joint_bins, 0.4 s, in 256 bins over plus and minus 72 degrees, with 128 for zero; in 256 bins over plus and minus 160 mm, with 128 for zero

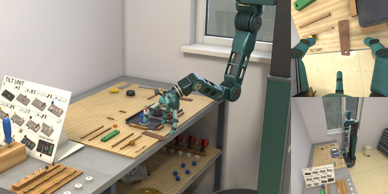R joints -71 12 107 -25 -60 -153, 300 448 858, 26 30 -92, -65 -65 -40, 132, tips 0 -73 153, 64 37 153, -65 38 153. Torso joints 639. Base. Camera -613 2077 1629, 49 -81 -33, -85 -52 0

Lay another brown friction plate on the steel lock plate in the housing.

130 149 103 105 99 164 181 128 133 128 118 122 128 138 122 128 128 128 128 128
